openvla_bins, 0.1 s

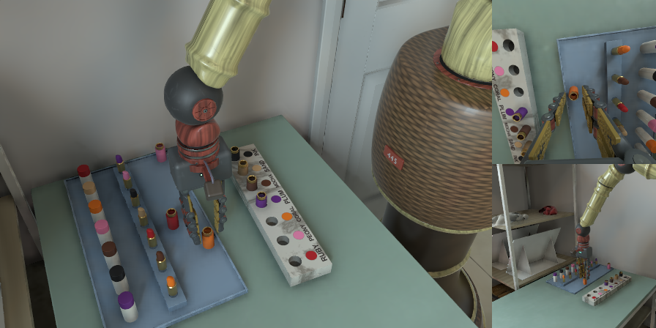R -71 110 830, 1 74 67, -93 25 -27, 34. Base. Camera 1480, 0 -74 -67

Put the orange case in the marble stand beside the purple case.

128 131 131 128 128 128 29 128 128 128
